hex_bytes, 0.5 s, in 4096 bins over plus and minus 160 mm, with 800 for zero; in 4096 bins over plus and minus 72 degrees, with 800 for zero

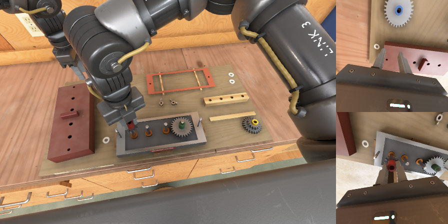R -122 425 236, -1 100 0, 81 1 59, 22. L -342 423 463, 0 100 0, 17 0 -99, 35. Base. Head -9 57. Camera 568, 0 84 55, 100 0 0

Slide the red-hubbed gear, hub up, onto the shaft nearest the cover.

8127F08657EC802800FFF800800800800800800AF5800800800800800
